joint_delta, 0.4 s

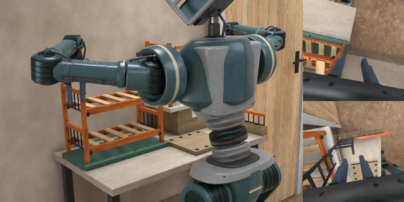R joints 113 69 -108 62 -85 96 -103, 462 -578 1082, 0 -1 -100, -100 -7 0, 30. L joints 102 58 -91 103 -82 98 -134, 449 286 1080, 1 1 -100, 0 100 1, 40. Torso joints 433. Base. Camera -863 927 1406, 78 -58 -23, -61 -79 -4

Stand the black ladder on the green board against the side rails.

R472488499427499480480500 L500500500500500500500500
